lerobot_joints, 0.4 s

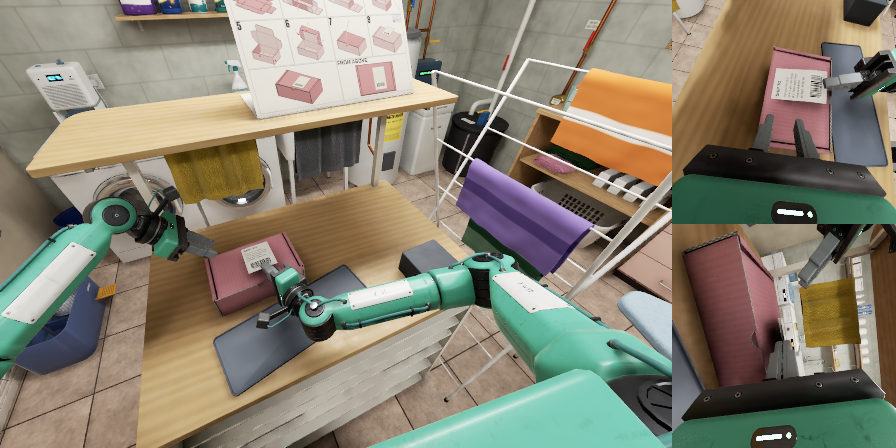R joints 53 29 -93 111 -35 -58 6, 591 34 98, 88 46 -12, 12 3 99, 0. L joints 51 40 -46 93 87 -76 -41, 653 161 146, 13 -63 -76, -98 -20 0, 30. Torso joints 689. Base. Camera 136 -22 636, 71 -20 -67, -27 -96 0
{"right_j1.pos": 53.2, "right_j2.pos": 28.7, "right_j3.pos": -93.1, "right_j4.pos": 110.6, "right_j5.pos": -34.6, "right_j6.pos": -57.5, "right_j7.pos": 6.1, "right_grip.pos": 0, "left_j1.pos": 51.3, "left_j2.pos": 39.7, "left_j3.pos": -45.6, "left_j4.pos": 92.8, "left_j5.pos": 86.6, "left_j6.pos": -75.5, "left_j7.pos": -40.6, "left_grip.pos": 27, "t1.pos": 688.9, "forward.pos": 0.0, "left.pos": 0.0, "turn_left.pos": 0.0}

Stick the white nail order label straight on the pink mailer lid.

{"right_j1.pos": 53.1, "right_j2.pos": 28.9, "right_j3.pos": -93.1, "right_j4.pos": 110.8, "right_j5.pos": -34.7, "right_j6.pos": -57.4, "right_j7.pos": 6.1, "right_grip.pos": 0, "left_j1.pos": 51.4, "left_j2.pos": 39.6, "left_j3.pos": -45.6, "left_j4.pos": 93.0, "left_j5.pos": 86.6, "left_j6.pos": -75.5, "left_j7.pos": -40.4, "left_grip.pos": 27, "t1.pos": 688.9, "forward.pos": 0.1, "left.pos": -0.2, "turn_left.pos": 0.0}
